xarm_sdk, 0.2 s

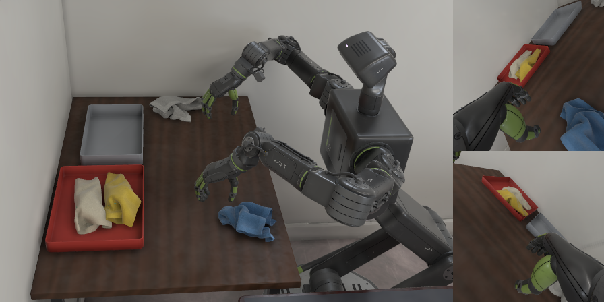R 415 -244 965, 1 -1 -100, 98 22 0, 69, tips 15 5 124, 21 89 125, 4 89 126, -13 90 121, -27 91 108. L 463 158 944, -3 0 -100, -92 38 3, 55, tips 14 -12 124, 21 -81 126, 4 -82 126, -13 -83 122, -28 -84 109. Base. Camera 633 1393 1935, -12 -82 -56, -99 11 6
right.set_servo_cartesian([415.4, -243.8, 964.6, 179.7, 0.4, 102.6])
right.set_gripper_position(613)
right.move_thumb(14.9, 4.8, 124.4)
right.move_index(21.1, 88.9, 125.3)
right.move_middle(3.6, 89.2, 125.5)
right.move_ring(-12.8, 89.6, 121.3)
right.move_little(-27.4, 91.3, 108.5)
left.set_servo_cartesian([463.3, 158.4, 944.3, 178.3, -0.6, -112.4])
left.set_gripper_position(484)
left.move_thumb(14.5, -11.9, 124.4)
left.move_index(21.0, -81.3, 125.6)
left.move_middle(3.9, -81.9, 125.7)
left.move_ring(-12.8, -82.6, 121.5)
left.move_little(-27.7, -84.5, 109.3)
base.move(0.0, 0.0, 0.0)

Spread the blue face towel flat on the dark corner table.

right.set_servo_cartesian([415.5, -243.8, 965.0, 179.7, 0.5, 102.6])
right.move_index(21.0, 89.1, 125.3)
right.move_middle(3.7, 88.7, 125.6)
right.move_ring(-12.8, 89.8, 121.3)
right.move_little(-27.7, 91.6, 108.4)
left.set_servo_cartesian([445.1, 190.3, 949.4, 178.7, -0.7, -113.4])
left.set_gripper_position(521)
left.move_thumb(14.6, -9.7, 124.4)
left.move_index(21.0, -83.9, 125.6)
left.move_middle(3.9, -82.4, 125.7)
left.move_ring(-12.7, -83.2, 121.5)
left.move_little(-27.6, -86.0, 109.3)
base.move(-0.1, 0.0, 0.0)
